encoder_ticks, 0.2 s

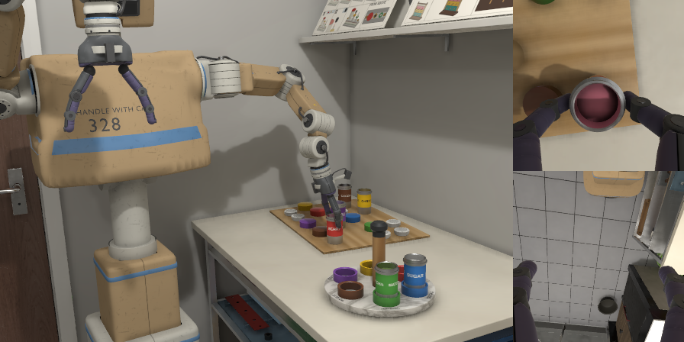R joints 141 -2 -120 70 -84 57 61, 394 -113 468, 0 0 -100, 0 100 0, 126, tips 0 -74 146, 0 74 147. L joints 95 116 -132 118 -50 -32 -113, 106 588 77, 8 24 -97, 96 -29 0, 46, tips 0 30 146, 0 -32 147. Torso joints 621. Base. Camera 1365 -340 568, -86 46 -21, 48 88 -4
3652,2022,685,2846,1094,2702,2746,126,0,-74,146,0,74,147,3128,3373,545,3390,1478,1683,762,46,0,30,146,0,-32,147,621,0,0,2048

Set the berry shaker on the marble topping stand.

3652,2022,685,2846,1095,2702,2746,126,0,-74,146,0,74,147,3128,3373,545,3390,1477,1683,762,29,0,22,144,0,-20,144,621,0,0,2048
